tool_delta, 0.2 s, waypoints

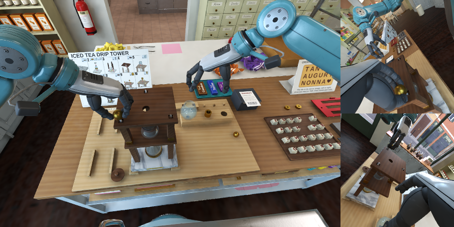R 117 318 361, 0 100 0, -99 0 16, 90, tips 15 -7 124, 23 96 127, 7 100 125. L -144 318 256, 3 100 1, -93 3 -36, 19, tips 16 -30 123, 23 -64 125, 6 -64 125. Base. Camera 1440, 0 78 63, 100 0 0

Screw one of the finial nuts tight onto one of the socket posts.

R500500500500500500501t500501500i501504498m500500500 L500499503500500500485t500490498i499504499m501505498
